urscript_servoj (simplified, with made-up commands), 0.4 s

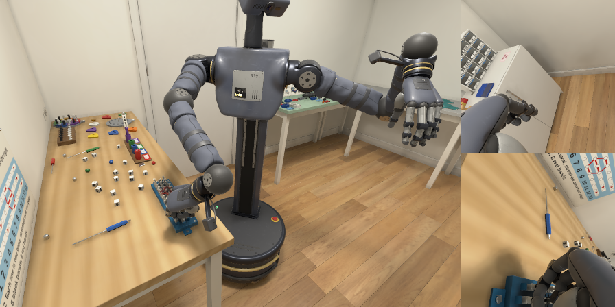R joints 80 -6 -113 41 78 -107 112, 566 -93 41, -41 -14 -90, 30 -95 1, 0, tips 18 40 107, 20 51 108, 7 44 67, -10 42 60, -21 41 54. L joints -7 70 48 121 79 -99 16, 390 459 320, 0 0 -100, -100 0 0, 96, tips 15 12 123, 21 -106 124, 4 -106 125, -13 -107 122, -28 -104 102. Torso joints 658. Base. Camera 1032 164 530, -86 -21 -47, -25 97 3
right: servoj([1.3915, -0.1123, -1.9650, 0.7074, 1.3540, -1.8701, 1.9505])
right: rq_move(255)
right: set_thumb([0.018, 0.040, 0.107])
right: set_index([0.020, 0.051, 0.108])
right: set_middle([0.007, 0.044, 0.067])
right: set_ring([-0.010, 0.042, 0.060])
right: set_little([-0.021, 0.041, 0.054])
left: servoj([-0.1280, 1.2260, 0.8337, 2.1168, 1.3757, -1.7212, 0.2812])
left: rq_move(0)
left: set_thumb([0.015, 0.012, 0.123])
left: set_index([0.021, -0.106, 0.124])
left: set_middle([0.004, -0.106, 0.125])
left: set_ring([-0.013, -0.107, 0.122])
left: set_little([-0.028, -0.104, 0.102])
set_torso([0.658])
set_base([0.000, 0.000, 0.0000])

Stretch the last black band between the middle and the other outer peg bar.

right: servoj([1.3916, -0.1157, -1.9655, 0.7462, 1.3504, -1.8950, 1.9933])
right: rq_move(254)
right: set_thumb([0.018, 0.044, 0.105])
right: set_index([0.020, 0.046, 0.106])
right: set_little([-0.021, 0.040, 0.054])
left: servoj([-0.1280, 1.2251, 0.8346, 2.1166, 1.3761, -1.7218, 0.2807])
set_base([0.000, 0.000, -0.0002])
